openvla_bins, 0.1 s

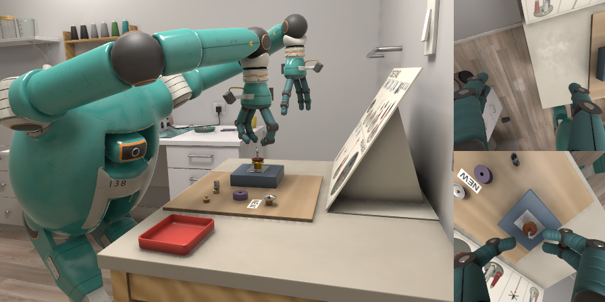R 73 -16 886, 4 98 21, -51 -16 85, 37, tips 0 -28 129, 12 26 131, -12 26 131. L 206 -131 1119, 4 98 20, -57 19 -80, 126, tips 0 75 145, 12 -74 147, -12 -74 147. Camera 266, -4 -98 -20

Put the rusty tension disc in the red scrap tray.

128 132 129 128 128 128 75 128 128 128 128 128 128 128 128 128 128 128 128 128 128 128 255 128 128 128 128 128 128 128 128 128
